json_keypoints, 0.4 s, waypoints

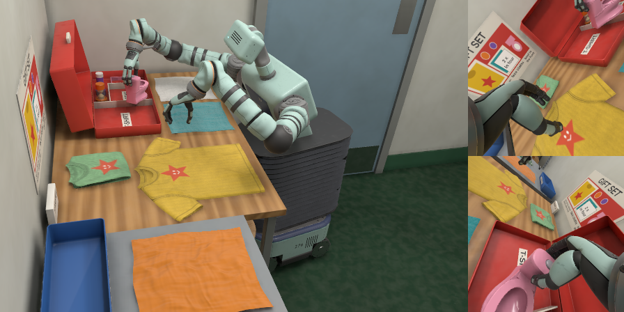R 669 -180 933, 0 0 -100, 70 71 0, 30, tips 12 16 105, 17 58 105, 3 59 105. L 619 205 953, 0 0 -100, -90 43 0, 45, tips 13 -11 105, 18 -68 105, 4 -69 105. Base. Camera 1082 1424 1671, -41 -73 -55, -89 44 7
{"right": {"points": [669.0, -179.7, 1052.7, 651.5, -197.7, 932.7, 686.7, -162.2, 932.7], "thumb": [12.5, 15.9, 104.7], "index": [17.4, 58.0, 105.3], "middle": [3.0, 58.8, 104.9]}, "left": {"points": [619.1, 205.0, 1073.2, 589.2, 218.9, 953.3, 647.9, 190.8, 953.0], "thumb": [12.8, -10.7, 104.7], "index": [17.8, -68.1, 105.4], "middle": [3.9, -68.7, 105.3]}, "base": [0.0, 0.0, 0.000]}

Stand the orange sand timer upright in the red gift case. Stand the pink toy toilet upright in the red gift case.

{"right": {"points": [672.6, -240.9, 1052.0, 656.0, -247.0, 932.1, 689.0, -234.6, 932.0], "thumb": [13.7, 33.6, 100.9], "index": [16.9, 46.8, 102.4], "middle": [3.3, 53.2, 103.2]}, "left": {"points": [619.0, 205.2, 1073.2, 589.1, 219.1, 953.3, 647.9, 190.9, 953.1], "thumb": [12.7, -10.2, 103.9], "index": [17.8, -67.9, 105.4], "middle": [3.9, -68.5, 105.3]}}
